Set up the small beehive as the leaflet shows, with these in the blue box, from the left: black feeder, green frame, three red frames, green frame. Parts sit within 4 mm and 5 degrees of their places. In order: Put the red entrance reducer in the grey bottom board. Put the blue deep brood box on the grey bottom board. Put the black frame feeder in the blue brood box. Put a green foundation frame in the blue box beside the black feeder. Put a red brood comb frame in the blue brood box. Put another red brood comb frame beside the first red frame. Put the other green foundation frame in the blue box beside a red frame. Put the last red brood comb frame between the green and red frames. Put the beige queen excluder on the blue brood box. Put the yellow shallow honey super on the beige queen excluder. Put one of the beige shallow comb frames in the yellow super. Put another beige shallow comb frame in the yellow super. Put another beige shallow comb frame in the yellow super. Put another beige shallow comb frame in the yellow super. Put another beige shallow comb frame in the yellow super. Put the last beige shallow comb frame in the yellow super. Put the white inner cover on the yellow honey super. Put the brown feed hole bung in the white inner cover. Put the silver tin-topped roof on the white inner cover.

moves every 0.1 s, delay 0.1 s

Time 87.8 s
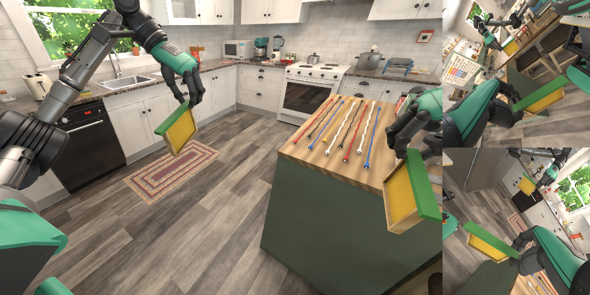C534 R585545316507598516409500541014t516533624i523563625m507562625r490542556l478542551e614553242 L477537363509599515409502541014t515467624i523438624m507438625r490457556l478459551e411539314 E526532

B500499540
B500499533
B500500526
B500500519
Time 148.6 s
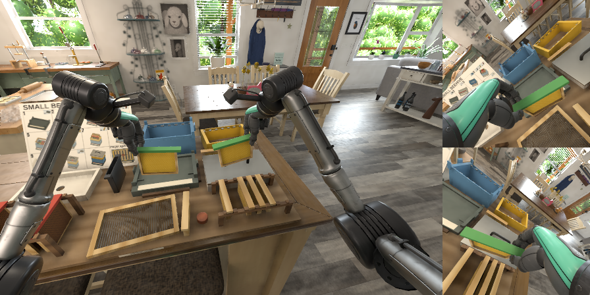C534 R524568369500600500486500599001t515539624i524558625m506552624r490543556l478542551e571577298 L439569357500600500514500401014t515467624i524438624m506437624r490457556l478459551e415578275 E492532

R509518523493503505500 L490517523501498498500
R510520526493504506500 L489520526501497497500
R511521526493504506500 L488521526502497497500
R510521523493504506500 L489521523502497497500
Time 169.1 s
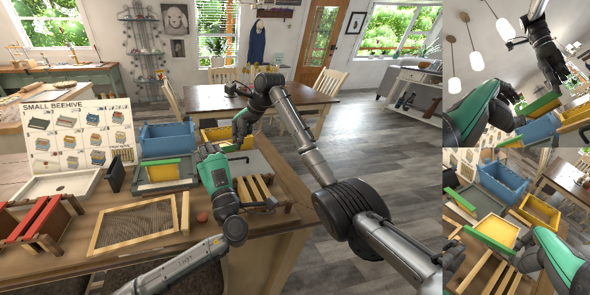C534 R514578376489593465465529589000t517537624i517555625m506545562r490543556l478542551e559568305 L493577358476535590514594468034t515478624i521429625m504429625r488428621l473426609e434596264 E492532

L490504515499507497500
L494504512500504499500
L497504511500502500500
L498504510
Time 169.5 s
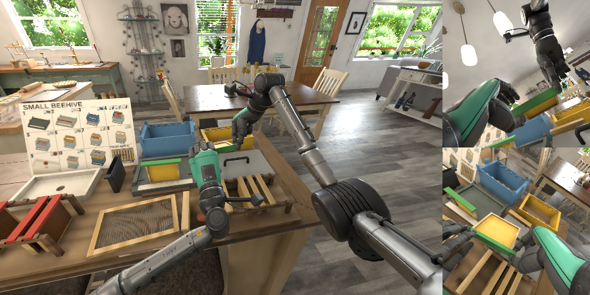C534 R514578376489593465465529589000t517537624i517555625m506545562r490543556l478542551e559568305 L490579364483536592514593466034t515478624i521429625m504429625r488428621l473426609e430595264 E492532

L499503509
L499503508
hold
hold
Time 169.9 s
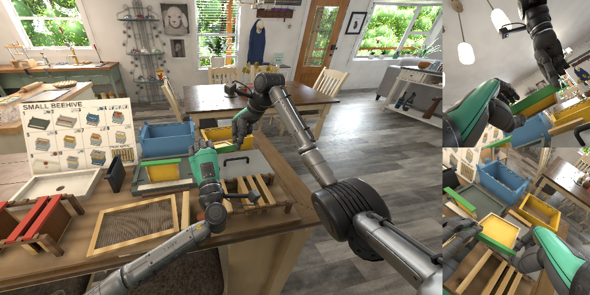C534 R514578376489593465465529589000t517537624i517555625m506545562r490543556l478542551e559568305 L489581367483536592514593466034t515478624i521429625m504429625r488428621l473426609e431594265 E492532

hold
Rt501520492
Lt500498500i500502500m500503500r500502500l500502500
L500500501t500492500i500508500m500508500r500508500l500507500
Lt500489500i500511500m500512500r500512500l500511500
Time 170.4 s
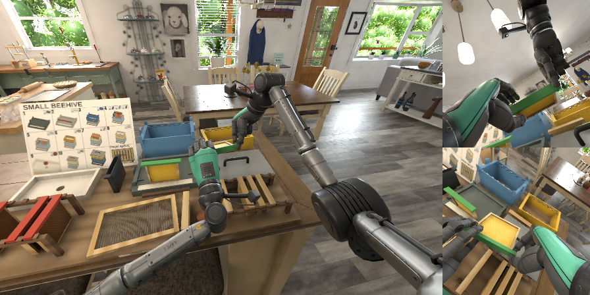C534 R514578376489593465465529589000t517537624i517555625m506545562r490543556l478542551e559568305 L489580367483536592514593466032t515477624i521429625m504430625r488429621l473427609e431594265 E492532

Lt500489500i500511500m500507500r500511500l500511500
Lt500497500i500505500m500506500r500505500l500506500
Lt500497499i500502499m500502499r500501500l500505500
Lt501484494i500507497m500504498r500502499
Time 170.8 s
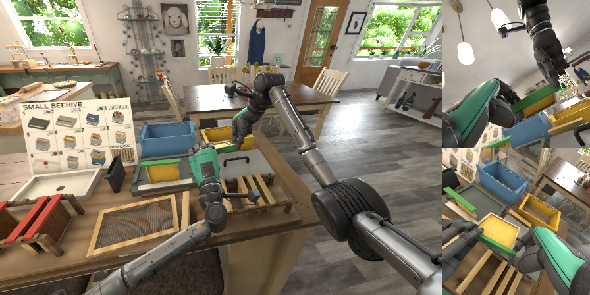C534 R514578376489593465465529589000t517537624i517555625m506545562r490543556l478542551e559568305 L490581367483536592514593466017t515471625i521439626m504439626r488439622l472438610e431594265 E492532

Lt503473489i500512495m500506497r500503499l500503500
Lt503470488i499515495m500507497r500504499
Lt502484494i499510497m501508497l500502500
Lt502487495i499511496m501509496r500503499
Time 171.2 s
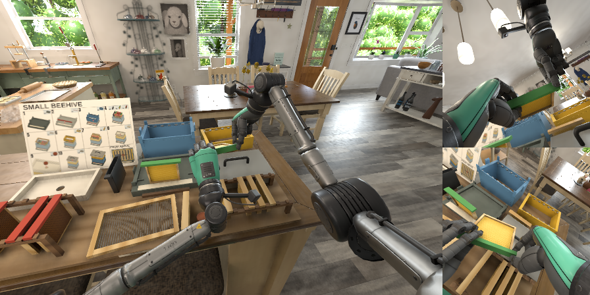C534 R513578376489593465465529589000t515537624i517555626m506545562r490543556l478542551e559568305 L490581367483536592514593466000t515457620i521444624m504442624r487441621l472441610e431594265 E492532

Lt502486494i500512495r501504498
Lt502485494i500512496m500508497r501504499l500502500
Lt502487495i500510497r501503499
Lt501489496i499509497m500506498r500502499
Lt501492497i499506498m500505498r500502499
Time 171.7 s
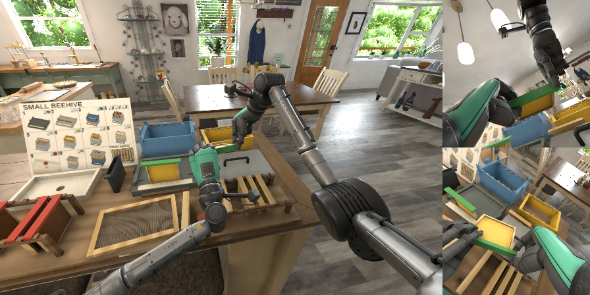C534 R513578376489593465465529589000t515538624i517555626m506545562r490543556l478542551e559568305 L490581367483536592514593466000t516459622i521445624m505444624r488443621l472444610e431594265 E492532

Lt500494498i499504498m499502499r500501500
Lt500496499i500503499
Lt500498500
Lm500503499l500501500
Ll500502500
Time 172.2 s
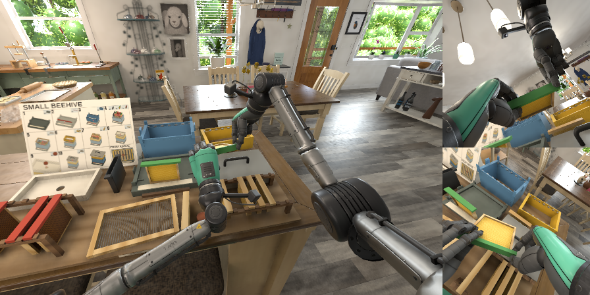C534 R513578376489593465465529589000t515538624i517555626m506545562r490543556l478542551e559568305 L490581367483536592514593466001t515461623i521445624m504445624r488443621l472444610e431594265 E492532

Li500502500m500501500
Lt501500500i500500501r500499500
Lt500501500m500500501
Lt501500500i500501500m500501500
Lt501492498i500504498m500502499
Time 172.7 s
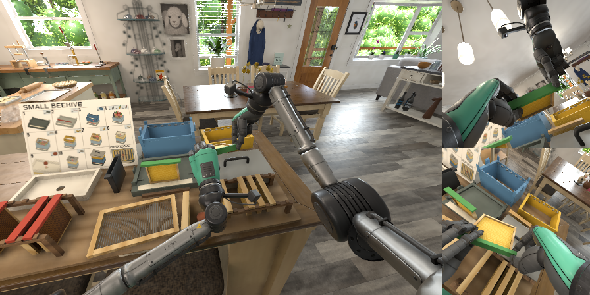C534 R513578376489593465465529589000t515537624i517555626m506545562r490543556l478542551e559568305 L490581367483536592514593466003t515463623i521444625m504445625r488443621l472446610e431594265 E492532

Lt502485495i499507497m500504498
Lt502485495r500501500
Lt502484494i499508497m500505498r500502499l500501500
Lt502483493i500510496m500506497
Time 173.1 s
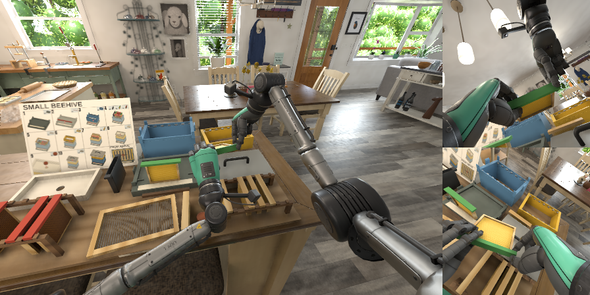C534 R513578376489593465465529589000t515538624i517555626m506545562r490543556l478542551e559568305 L490581367483536592514593466000t515461623i520446624m504445625r488443621l472446610e431594265 E492532

Lt502480492i500511496m501507497r500503499
Rt504520492i504476488 Lt503479491i500512495
Li499512495m501508497
Lt502479491
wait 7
R500501500
R501503499
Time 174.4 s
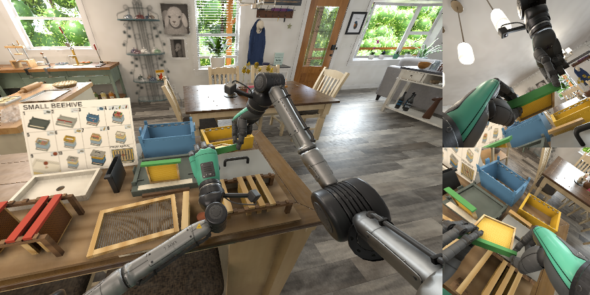C534 R513578376489593465464529589000t515537624i516555625m506545562r490543556l478542551e559568305 L490581367483536592514593466000t516460623i521446624m505446625r487445620l472447610e431594265 E492532

R501503498
R501503498
hold
hold
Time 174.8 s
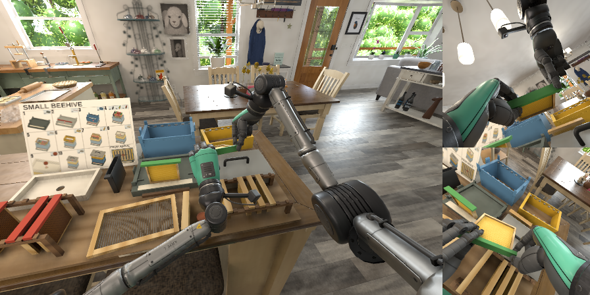C534 R514579375489593465464529589000t515537624i516555625m506545562r490543556l478542551e560569304 L490581367483536592514593466000t515460623i521446624m505445625r487445620l472447610e431594265 E492532

Lm500509495
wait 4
R500499500
R500497501
R500497501
R500497501
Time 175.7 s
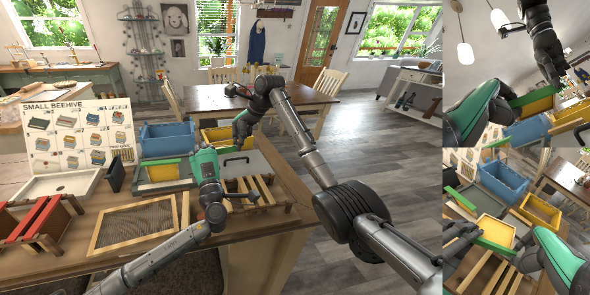C534 R514578375489593465465529589000t515537624i516555625m506545562r490543556l478542551e559568305 L490581367483536592514593466000t515460623i521446624m505446625r487445620l472447610e431594265 E492532

hold
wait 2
Rt502510497i502487495
Rt500499500i500499500
Ri500501500
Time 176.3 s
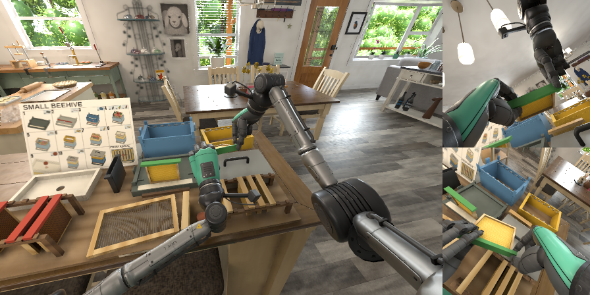C534 R514578376489593465464529589000t515537624i516555625m506545562r490543556l478542551e559568305 L490580367483536592514593466000t515460623i521446624m505446625r487445620l472447610e431594265 E492532

Rt500499500i500502500
Rt500499500
R500499500t500498500i500502500
Rt500491500i499510499m500499504r500498503l500500502
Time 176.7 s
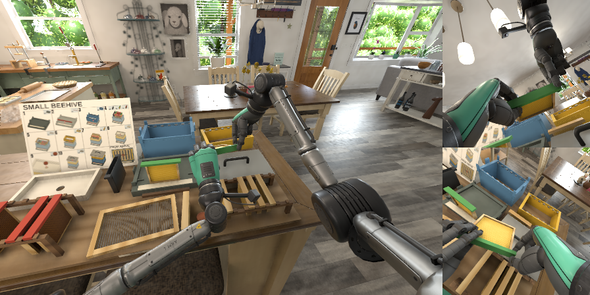C534 R514578376489593465465529589002t515534624i516558626m506545562r490543556l478542551e559568305 L489581367483536592514593466000t515460623i521446624m505446625r487446620l472447610e431594265 E492532

Rt500490500i499511499r500499503l500499503
Rt500493501i499508500m500499508r500498506l501497504
Rt500497500m500500504l501498505
Rm500500503l500500503
